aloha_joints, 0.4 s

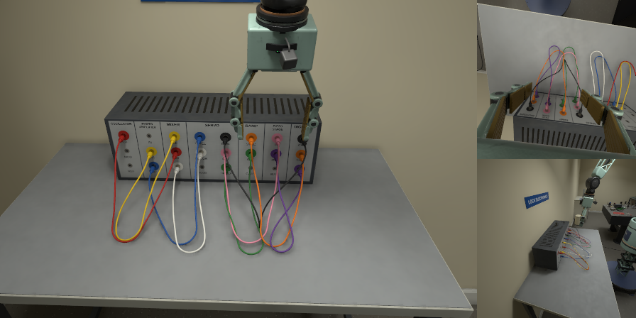R joints -19 27 122 -7 23 25, 665 197 254, 14 0 -99, 0 100 0, 130. Torso joints 236. Base. Camera -8 254 619, 84 2 -55, 3 -100 0
[-0.325, 0.479, 2.125, -0.121, 0.405, 0.434, 0.74, 0.236, 0.000, 0.000, 0.000]

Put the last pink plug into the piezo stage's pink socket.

done
